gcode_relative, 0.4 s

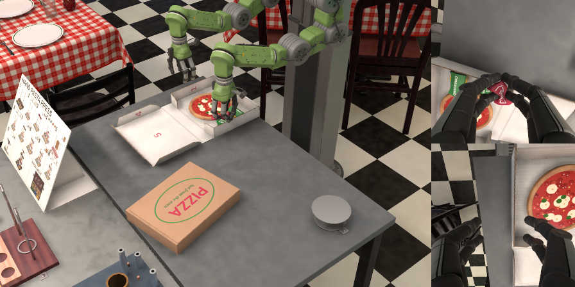R 471 -170 96, 0 0 -100, 0 100 0, 75, tips 18 -45 147, 18 45 147, -18 45 147, -18 -45 147. L 504 170 96, 1 0 -100, 94 33 1, 0, tips 19 4 148, 18 -11 148, -18 -14 147, -18 11 147. Base. Camera 1401 1438 1241, -43 -64 -63, -82 58 -3

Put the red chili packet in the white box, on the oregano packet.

T1 G91 G1 X0.0 Y-0.3 Z-0.1 A0.0 B0.0 C0.0 S74.7
T2 G91 G1 X-27.1 Y-36.8 Z-38.6 A-0.1 B-0.3 C-14.4 S0.0
